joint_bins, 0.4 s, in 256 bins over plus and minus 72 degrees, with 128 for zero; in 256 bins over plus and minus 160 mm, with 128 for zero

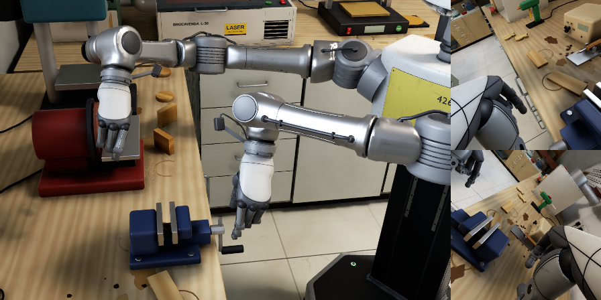R joints 67 67 -38 61 -80 75 128, 737 -399 1037, 19 -9 -98, 59 81 4, 15, tips 16 29 122, 18 73 124, 7 46 80, -11 43 71. L joints 104 17 -80 71 -105 93 -50, 632 -139 951, 9 -29 -95, -62 -76 17, 45, tips 11 -7 134, 16 -89 135, 7 -47 80, -11 -43 71. Torso joints 604. Camera 1200 404 1645, -59 -59 -55, -71 70 1

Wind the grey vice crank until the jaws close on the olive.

128 128 128 128 128 128 128 36 128 128 128 128 128 128 128 128 128 128 128 128 139 116 130 86 137 138 80 103 129 126 128 128 128 128 128 128 128 128 128 128 128
